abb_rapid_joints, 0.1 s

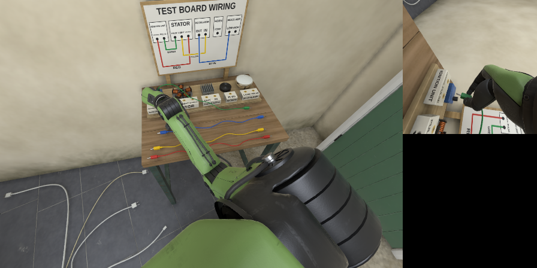R joints 20 7 98 -45 -56, 676 -248 119, 64 -59 -50, 73 66 17, 2, tips 16 34 124, 16 57 125, 6 45 63, -10 43 56. Torso joints 637. Base. Camera 107 -46 613, 46 -37 -81, -63 -78 0
MoveAbsJ [20.2,6.9,97.8,-45.4,-56.1], vmax, fine, tool0;
g_MoveTo 1.5;
Set_thumb [16.0,34.5,123.8];
Set_index [16.0,56.9,125.0];
Set_middle [6.4,45.1,62.6];
Set_ring [-9.9,42.6,55.7];
Set_torso [636.7];
Set_base [0.0,0.0,0.0];

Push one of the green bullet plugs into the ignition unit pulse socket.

MoveAbsJ [19.6,6.9,94.0,-39.4,-64.9], vmax, fine, tool0;
g_MoveTo 0.5;
Set_thumb [16.4,42.7,121.3];
Set_index [17.9,48.4,122.4];
Set_middle [6.4,45.1,62.5];
Set_ring [-9.9,42.4,56.0];
